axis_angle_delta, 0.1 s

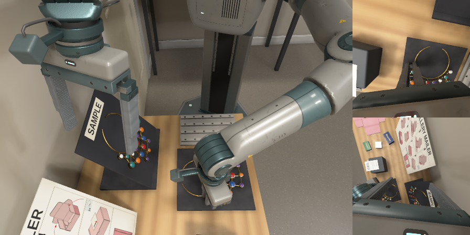R 808 -31 352, 25 0 -97, 0 -100 0, 128. L 729 174 19, 0 0 -100, -74 -67 0, 11. Base. Camera 961 211 697, -55 -28 -79, -40 91 -5

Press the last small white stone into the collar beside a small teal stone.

right position: 0.0 0.0 0.0
left position: 0.0 0.0 -1.0; rotation: 0.49 0.82 -0.30 0.1; gripper: 0.0
base: 0.0 0.0 0.0
